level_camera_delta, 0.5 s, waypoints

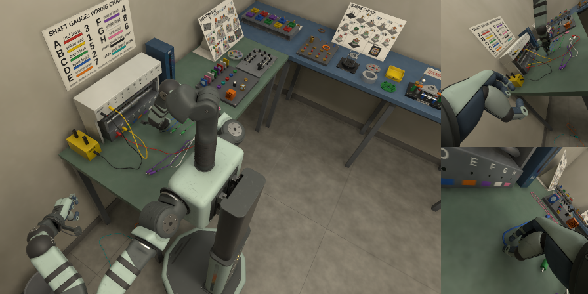R -221 1229 1067, -16 99 4, 28 1 96, 6, tips 13 26 104, 13 52 106, 5 37 62, -8 34 55. L -434 1006 474, 18 91 37, 21 33 -92, 14, tips 14 -21 90, 14 -58 92, 5 -37 62, -8 -34 56. Base. Camera 2106, 7 79 62, 100 -8 0

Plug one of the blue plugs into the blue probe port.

R500509499500500500498t500502500i500498500m500500500r500500500 L500500500500500500499t500500500i500500500m500500500r500500500 B500500500
